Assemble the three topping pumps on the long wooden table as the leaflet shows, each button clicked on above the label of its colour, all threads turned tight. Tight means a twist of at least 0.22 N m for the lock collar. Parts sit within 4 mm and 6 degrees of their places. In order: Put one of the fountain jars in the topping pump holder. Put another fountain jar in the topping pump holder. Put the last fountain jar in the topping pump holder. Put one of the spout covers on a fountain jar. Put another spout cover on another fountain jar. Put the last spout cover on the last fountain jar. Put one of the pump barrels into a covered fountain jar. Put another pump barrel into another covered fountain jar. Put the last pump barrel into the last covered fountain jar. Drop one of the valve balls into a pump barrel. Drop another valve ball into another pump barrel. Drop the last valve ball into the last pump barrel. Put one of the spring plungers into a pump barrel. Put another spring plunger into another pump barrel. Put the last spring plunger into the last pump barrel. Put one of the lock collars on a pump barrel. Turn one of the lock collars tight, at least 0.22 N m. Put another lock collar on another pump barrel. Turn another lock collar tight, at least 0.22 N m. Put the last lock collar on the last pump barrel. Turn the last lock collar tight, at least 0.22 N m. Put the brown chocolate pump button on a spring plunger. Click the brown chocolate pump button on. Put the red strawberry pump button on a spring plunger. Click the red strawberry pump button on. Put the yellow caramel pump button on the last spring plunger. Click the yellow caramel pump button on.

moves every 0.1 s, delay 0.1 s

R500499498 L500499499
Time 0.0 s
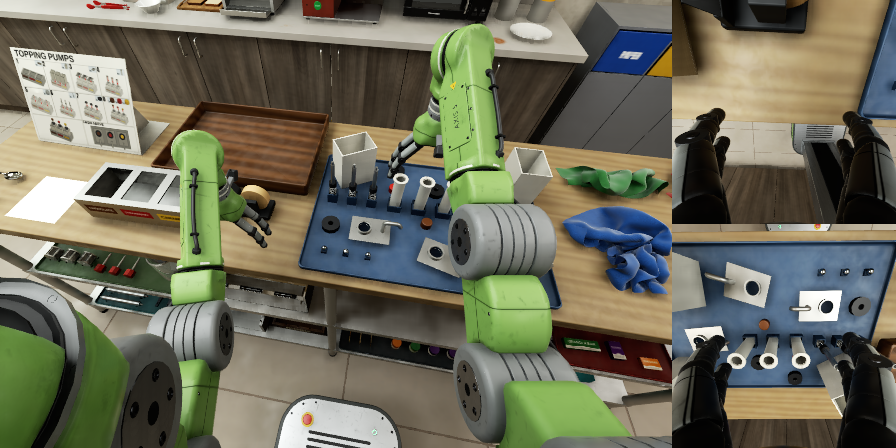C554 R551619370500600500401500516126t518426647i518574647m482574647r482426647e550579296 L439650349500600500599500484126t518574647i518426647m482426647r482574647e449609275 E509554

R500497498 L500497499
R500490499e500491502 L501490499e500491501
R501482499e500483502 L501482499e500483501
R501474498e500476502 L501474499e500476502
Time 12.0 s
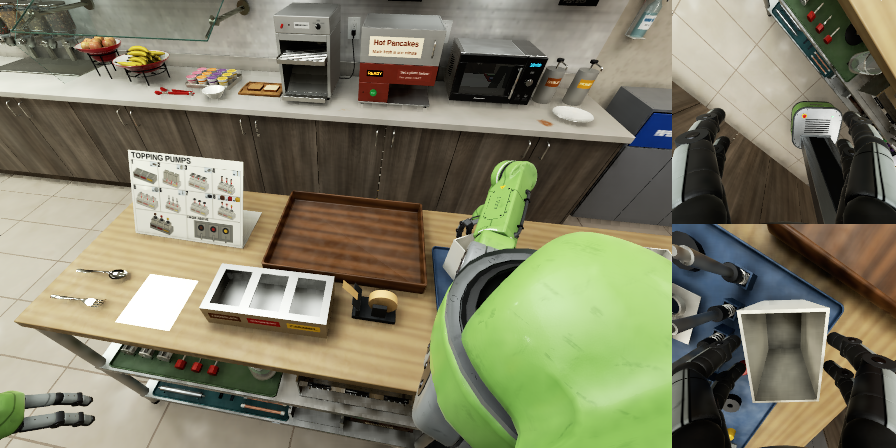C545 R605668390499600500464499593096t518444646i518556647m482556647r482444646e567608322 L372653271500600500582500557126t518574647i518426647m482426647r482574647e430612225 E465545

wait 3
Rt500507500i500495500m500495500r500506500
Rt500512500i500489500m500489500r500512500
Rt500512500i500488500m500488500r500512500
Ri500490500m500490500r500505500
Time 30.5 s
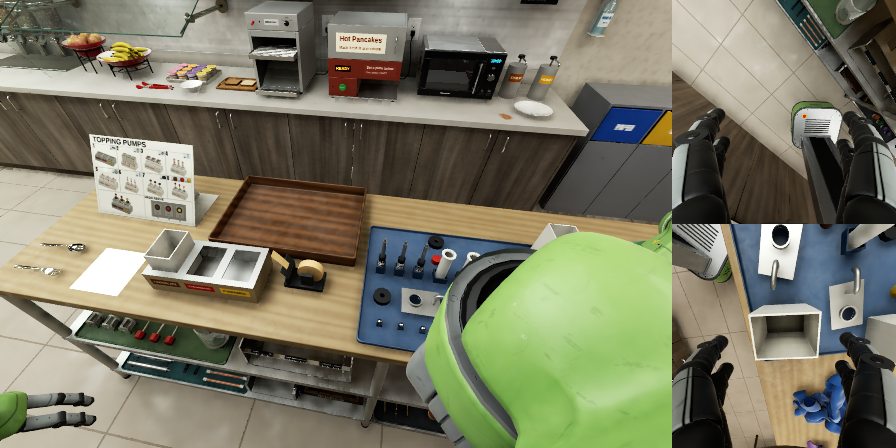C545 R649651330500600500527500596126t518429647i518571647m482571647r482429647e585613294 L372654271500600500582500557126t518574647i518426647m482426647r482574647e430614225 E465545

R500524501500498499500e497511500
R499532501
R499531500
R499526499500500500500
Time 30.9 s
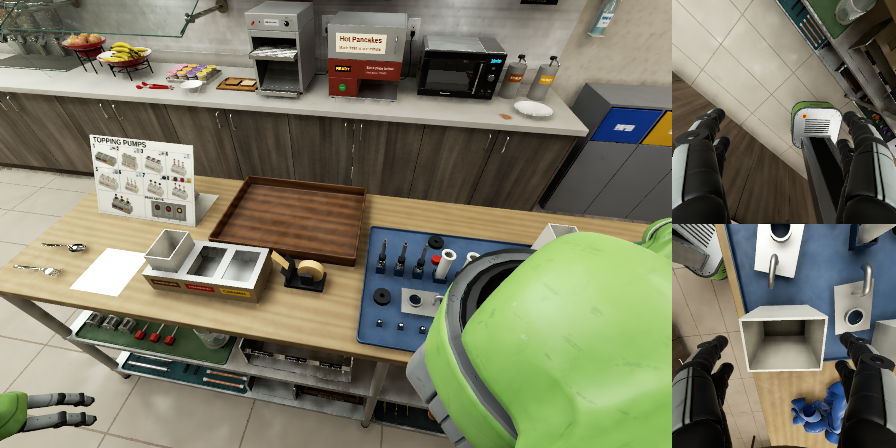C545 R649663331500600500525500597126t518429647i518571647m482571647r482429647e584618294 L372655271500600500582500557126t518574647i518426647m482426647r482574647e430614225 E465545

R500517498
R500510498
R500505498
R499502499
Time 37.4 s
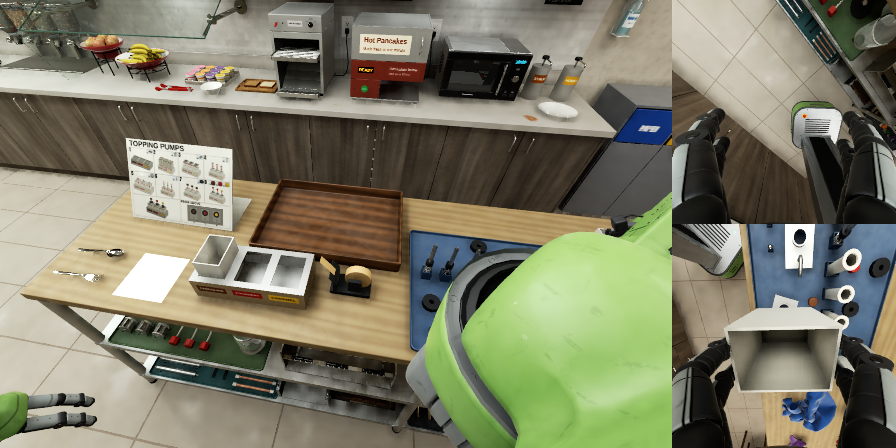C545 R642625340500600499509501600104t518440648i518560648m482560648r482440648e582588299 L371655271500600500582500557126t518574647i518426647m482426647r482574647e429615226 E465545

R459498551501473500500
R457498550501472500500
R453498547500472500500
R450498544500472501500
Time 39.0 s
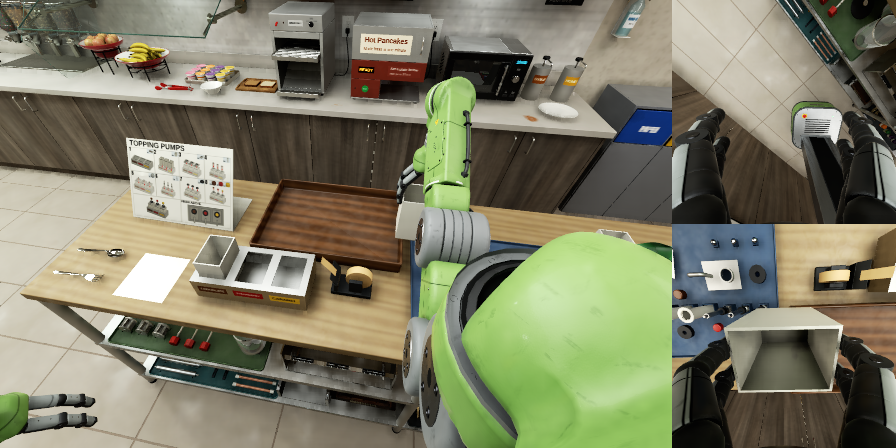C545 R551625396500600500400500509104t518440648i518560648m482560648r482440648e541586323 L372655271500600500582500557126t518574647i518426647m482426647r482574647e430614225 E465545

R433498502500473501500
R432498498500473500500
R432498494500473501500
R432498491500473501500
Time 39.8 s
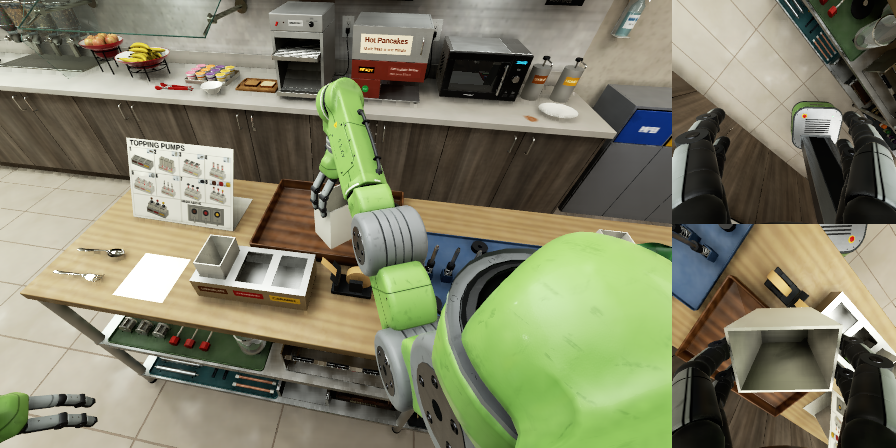C545 R496624391501600500423501436104t518440648i518560648m482560648r482440648e517584320 L372655271500600500582500557126t518574647i518426647m482426647r482574647e431614225 E465545

R435499480500474501500
R434498483500474501500
R434499486500475500500
R434499488500476500500
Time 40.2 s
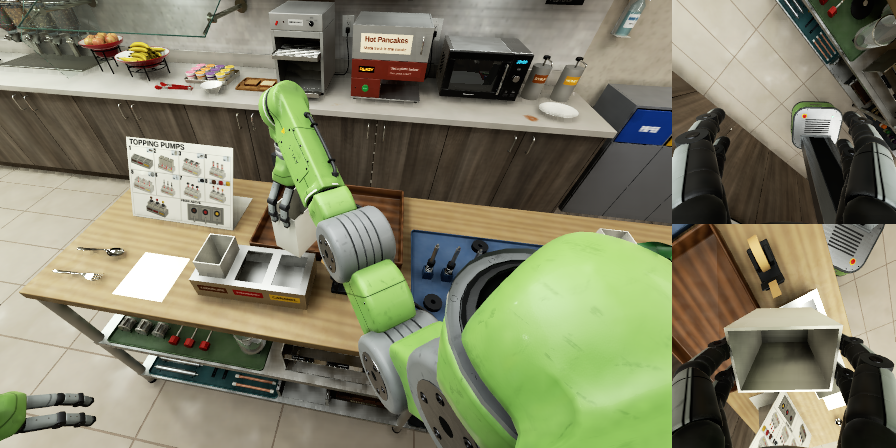C545 R469624385501600500452500412104t518440648i518560648m482560648r482440648e504583320 L372654271500600500582500557126t518574647i518426647m482426647r482574647e431614225 E465545

R435503490500477501500
R438510491500478501500
R452526493501483501500
R469540495501490502500
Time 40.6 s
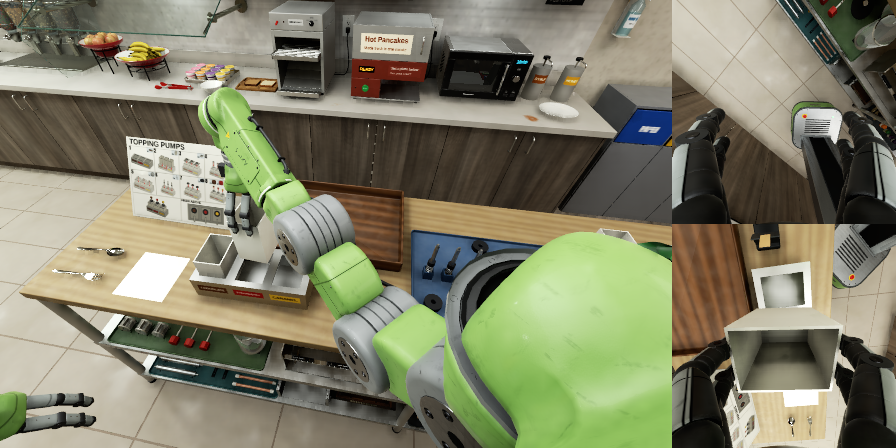C545 R444629381502600499481500402104t518440648i518560648m482560648r482440648e490582322 L372654271500600500582500557126t518574647i518426647m482426647r482574647e431614225 E465545

R487542497501495502500
R498532499
R503521501
R503512500
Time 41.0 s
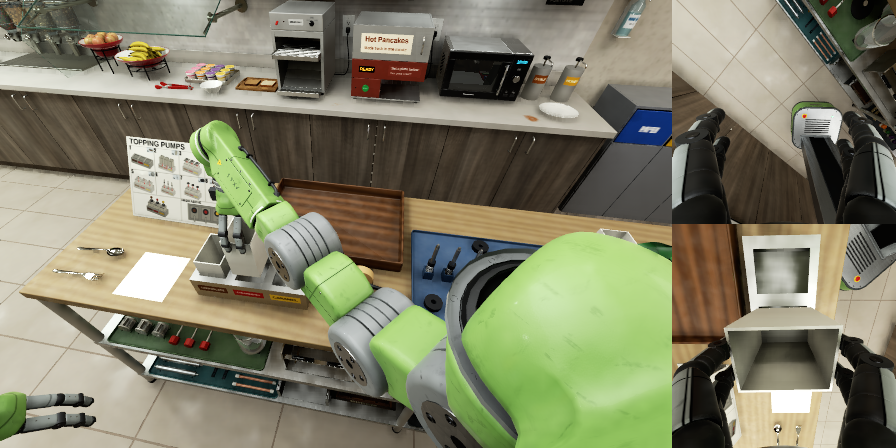C545 R440643381500600500486500401104t518440648i518560648m482560648r482440648e488591321 L372654271500600500582500557126t518574647i518426647m482426647r482574647e431614225 E465545

hold
R502500499
hold
Rt500522501i500462500m500461500
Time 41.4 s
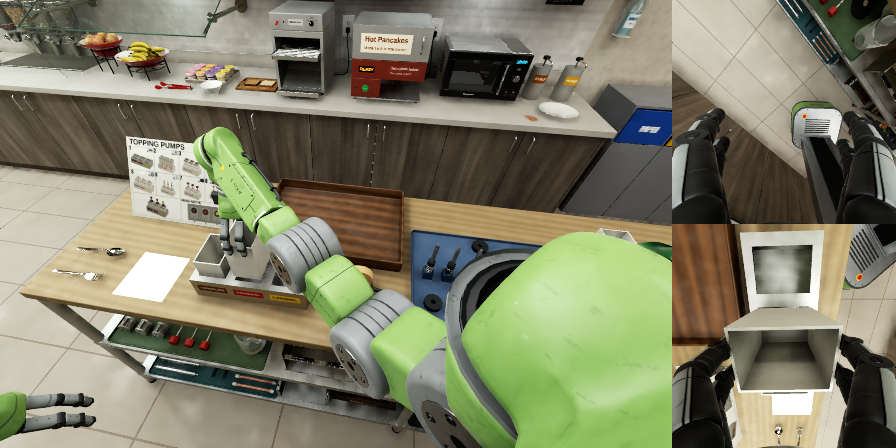C545 R440644381500600500485500401104t518440648i518560648m482560648r482440648e488593321 L372654271500600500582500557126t518574647i518426647m482426647r482574647e431614225 E465545

hold
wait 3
R502499499
R503499499
hold
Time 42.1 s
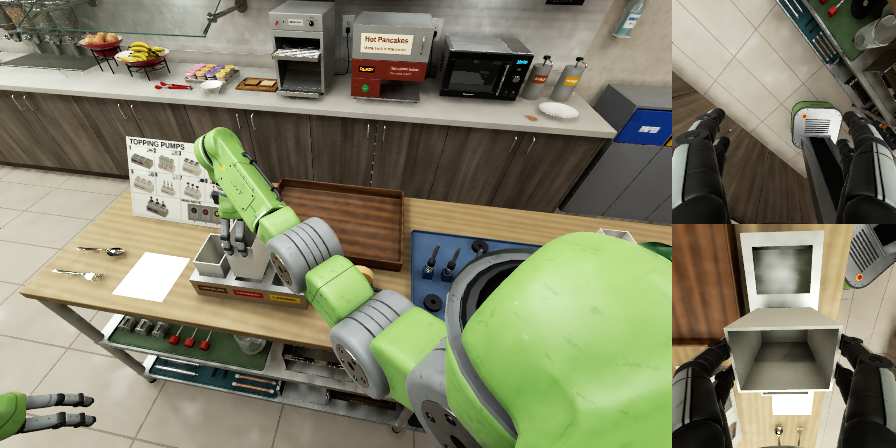C545 R440644381500600500485500401104t518440648i518560648m482560648r482440648e489593321 L372654271500600500582500557126t518574647i518426647m482426647r482574647e431614225 E465545

hold
hold
R500505499
R499512499
R499518498
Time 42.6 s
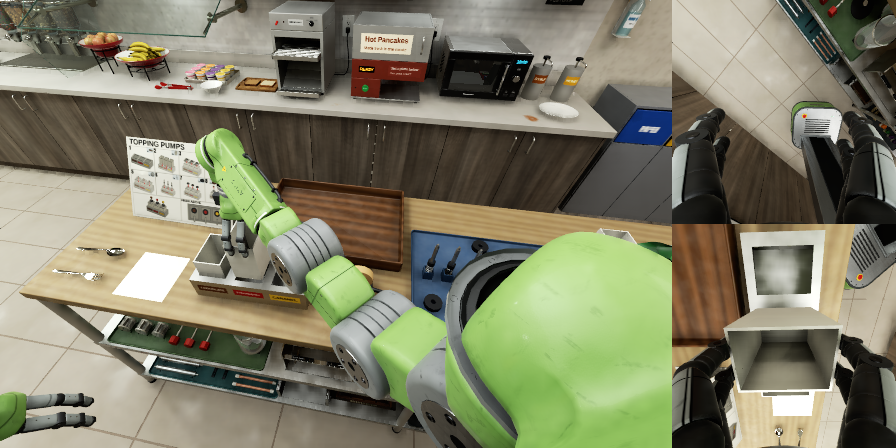C545 R440647381500600500485500401104t518440648i518560648m482560648r482440648e488594321 L372654271500600500582500557126t518574647i518426647m482426647r482574647e431614225 E465545

R500520499
R501527499
R502532499e500511501
R502532498
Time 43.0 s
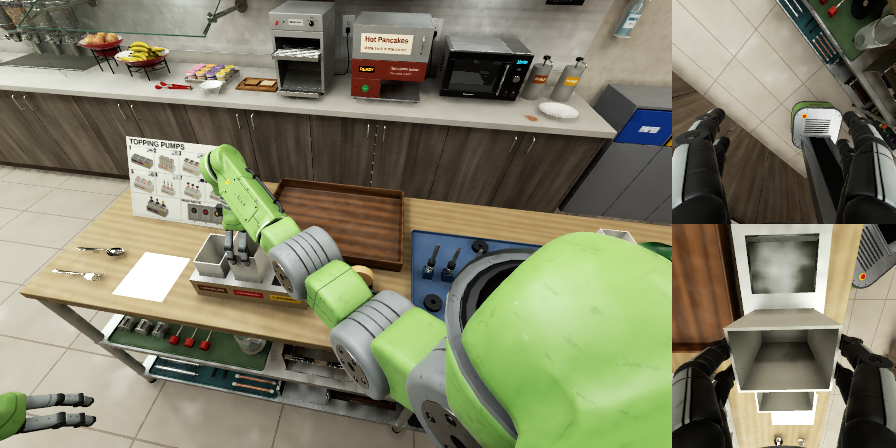C545 R440658381500600500485500401104t518440648i518560648m482560648r482440648e488599321 L372654271500600500582500557126t518574647i518426647m482426647r482574647e431614225 E465545

R502526499
R502518499
R502509499
hold
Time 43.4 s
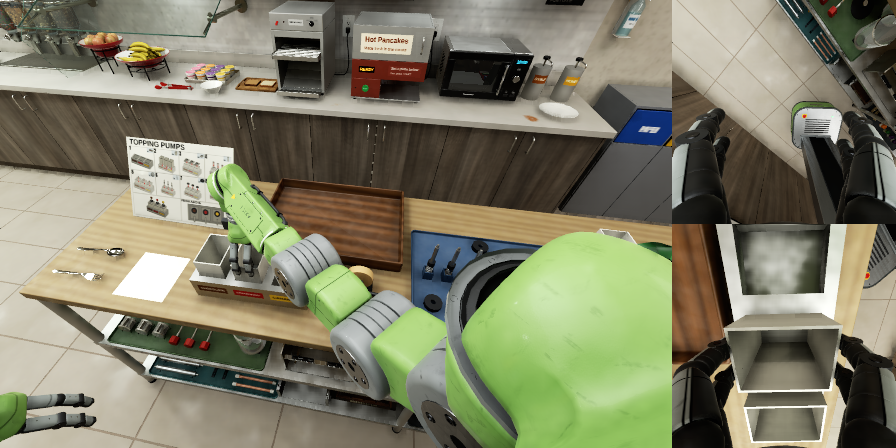C545 R440667381500600500485500401104t518440648i518560648m482560648r482440648e489602320 L372655271500600500582500557126t518574647i518426647m482426647r482574647e431614225 E465545

hold
R501498499
hold
hold
hold
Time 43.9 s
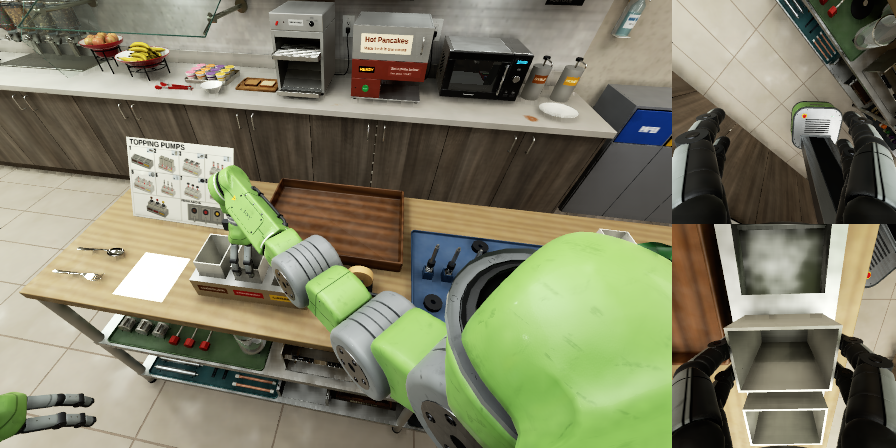C545 R440667381500600500485500401106t518439648i518561648m482561648r482439648e489603320 L372655271500600500582500557126t518574647i518426647m482426647r482574647e431614225 E465545

Rt500516502i500471501m500471501r500528501
Rt500506501i500490502m500490502r500510502
R502499499t500499500i500501500m500501500r500499500
Rt500499500i500501500m500501500r500499500
Rt500498500i500501500m500501500r500498500
R501499498t500498500i500502500m500502500r500498500
Rt500497500i500503500m500503500r500497500
Rt500497500r500499500
Rt500497500r500499500
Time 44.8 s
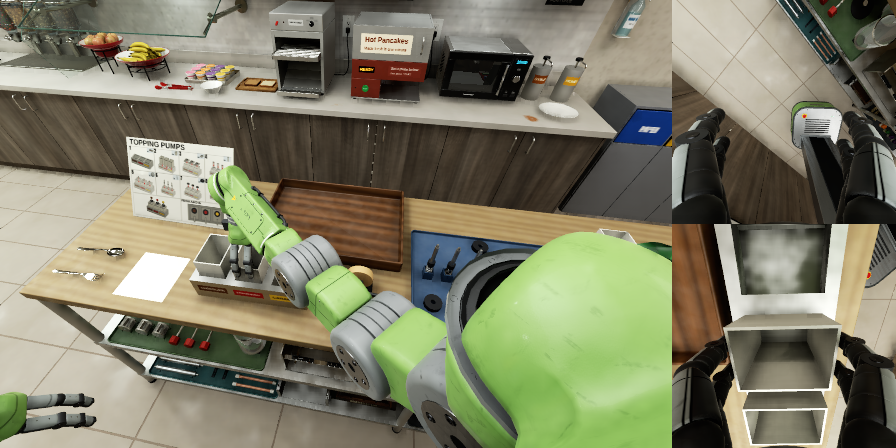C545 R440667381500600500485500401115t518434648i518565648m482565648r482435648e489603320 L372655271500600500582500557126t518574647i518426647m482426647r482574647e431614225 E465545

Rt500498499i500501499m500501499r500498499
R502497499i500502499m500502499
R502484499r500498499
R501471499
R501465499
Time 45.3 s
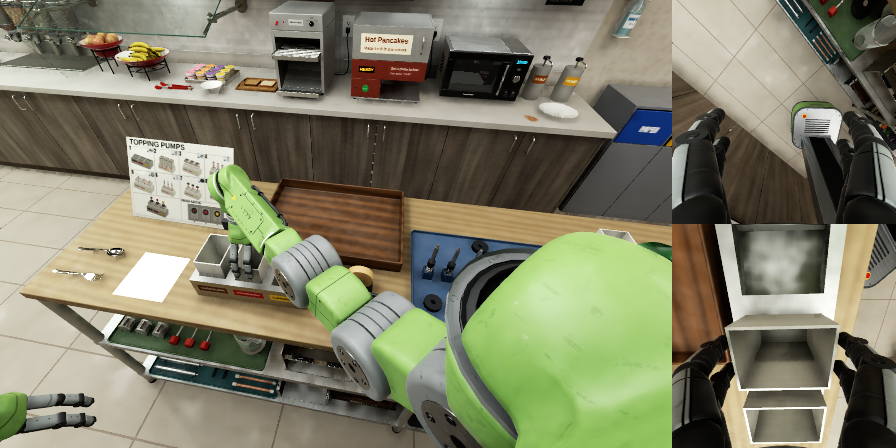C545 R440663381500600500485500401118t518432647i518567647m482567647r482433647e489601320 L372655271500600500582500557126t518574647i518426647m482426647r482574647e431614225 E465545

R501469498
R502478499
R501487499
R501494499
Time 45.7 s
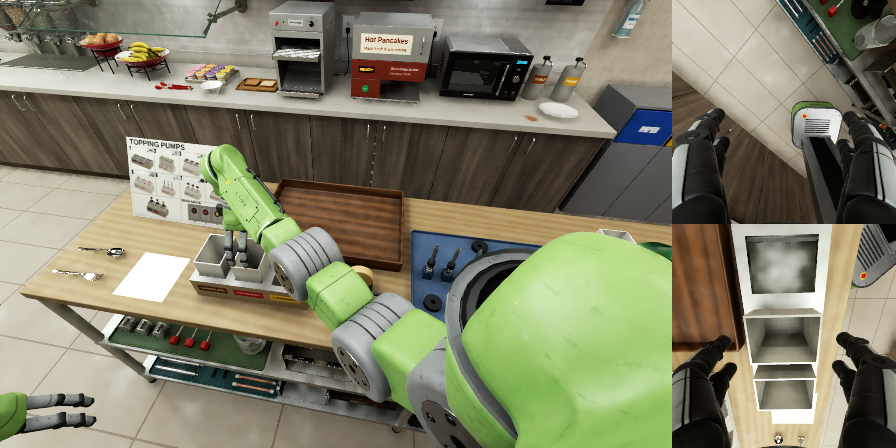C545 R440653381500600501485500401119t518432647i518567647m482567647r482433647e489597321 L372655271500600500582500557126t518574647i518426647m482426647r482574647e431614225 E465545

R501497499
hold
hold
hold
B499498500
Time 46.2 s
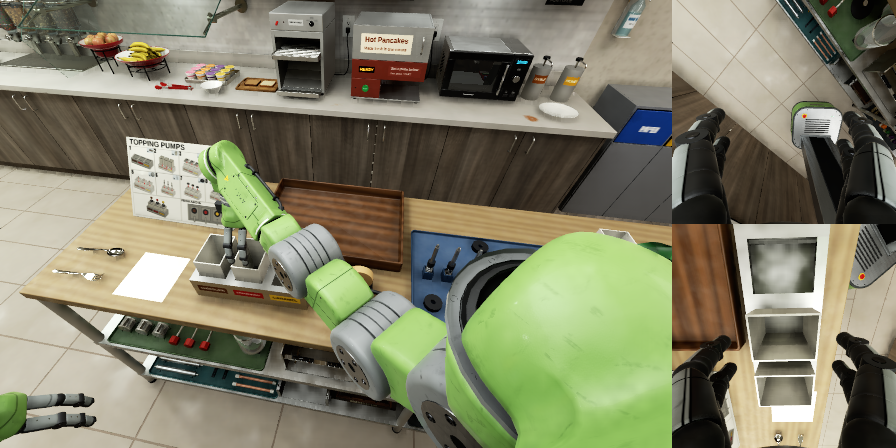C545 R440652381500600500485500401119t518432647i518567647m482567647r482433647e488596321 L372655271500600500582500557126t518574647i518426647m482426647r482574647e431614225 E465545

B495493500
B489484500
B483475500
B478466500
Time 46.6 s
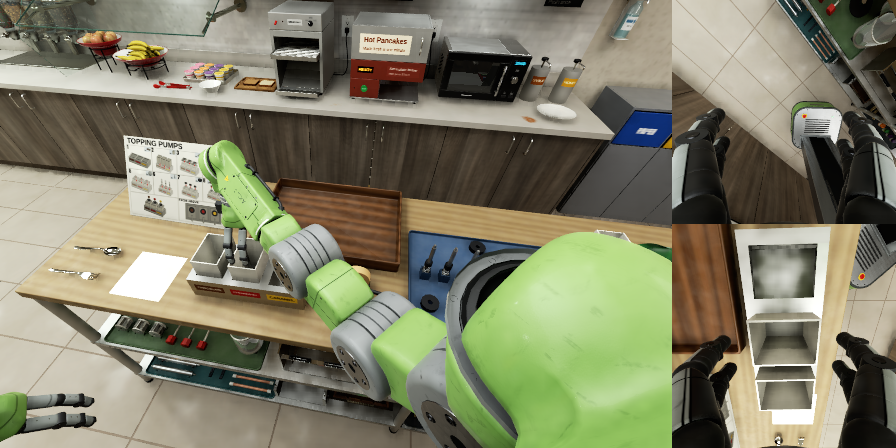C545 R441652381501600500485500401119t518432647i518567647m482567647r482433647e492596321 L374655271500600500582500557126t518574647i518426647m482426647r482574647e434614225 E465545

B473459500
B468453500
B464448500
B462444500
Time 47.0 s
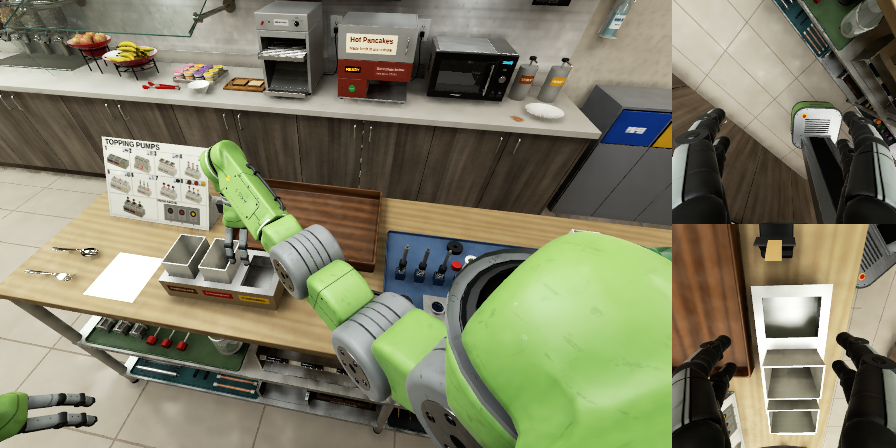C545 R440652381500600500485500401119t518432647i518567647m482567647r482433647e489596320 L373654271500600500582500557126t518574647i518426647m482426647r482574647e431614225 E465545

B461441500
B460440500
B460441500
B461442500
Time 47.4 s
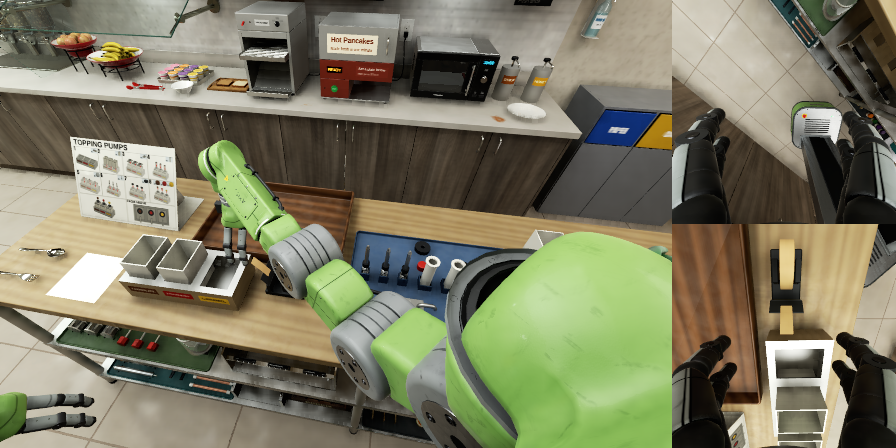C545 R440652381500600500485500401119t518432647i518567647m482567647r482433647e488596321 L372655271500600500582500557126t518574647i518426647m482426647r482574647e431614225 E465545

B462444500
B465448500
B469454500
B474461500
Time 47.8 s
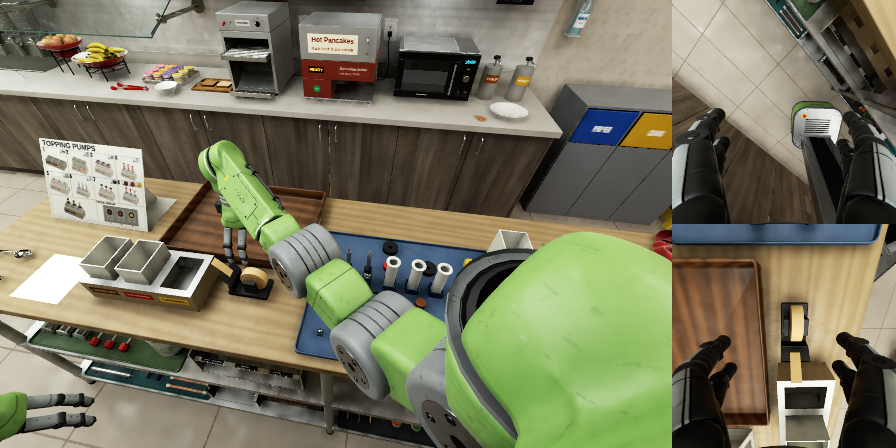C545 R439652381500600500485500401119t518432647i518567647m482567647r482433647e487596321 L372654271499600500582501557126t518574647i518426647m482426647r482574647e429614225 E465545

B479468500
B484476500
B490485500
B495494500
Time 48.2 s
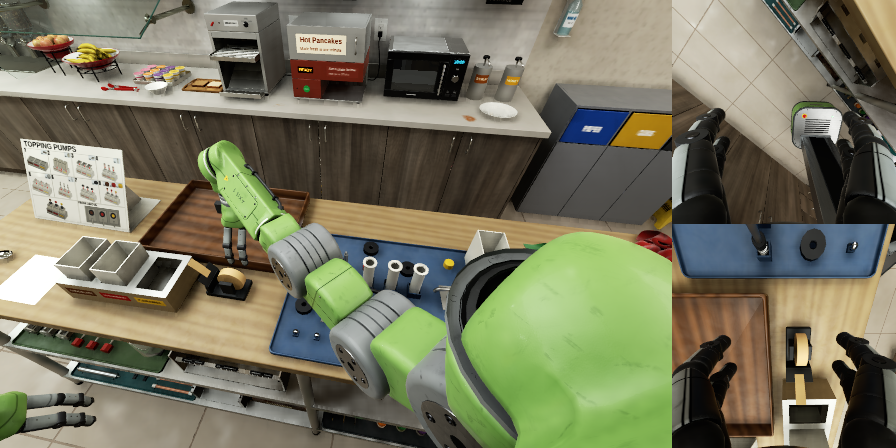C545 R439652381500600500485500401119t518432647i518567647m482567647r482433647e486596321 L371654271499600500582501557126t518574647i518426647m482426647r482574647e429614225 E465545

hold
hold
hold
hold
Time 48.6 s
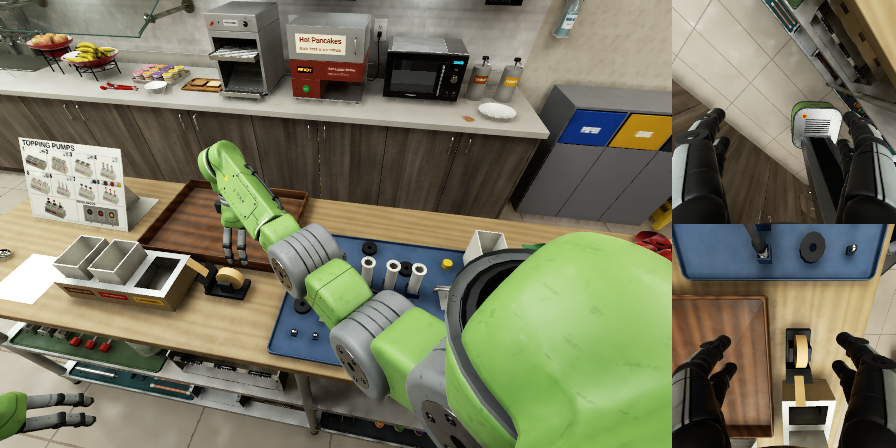C545 R440652381500600500485500401119t518432647i518567647m482567647r482433647e489596321 L373655271500600500582500557126t518574647i518426647m482426647r482574647e432614225 E465545

hold
hold
hold
hold
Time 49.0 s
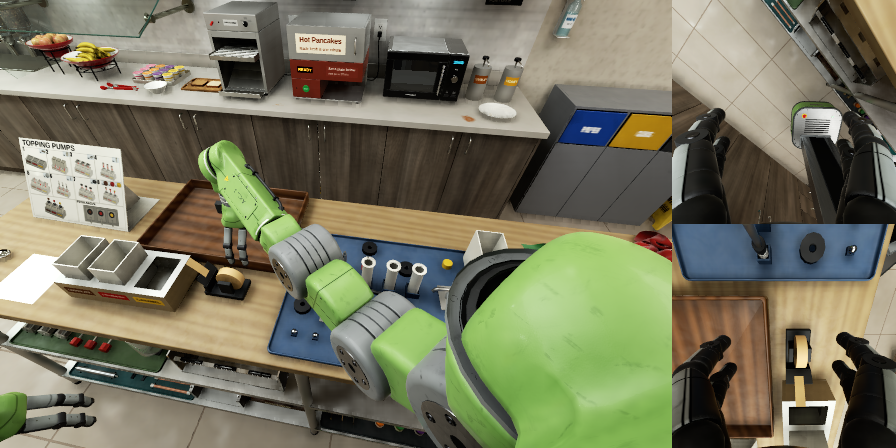C545 R440652381500600500485500401119t518432647i518567647m482567647r482433647e488596321 L372654271500600500582500557126t518574647i518426647m482426647r482574647e431614225 E465545

hold
R515499499500503500500t500504500i500498500m500498500r500502500
R532499500500507500500t500509500i500492500m500492500r500508500
R550500501500511500500t500507500i500498500m500498500r500501500
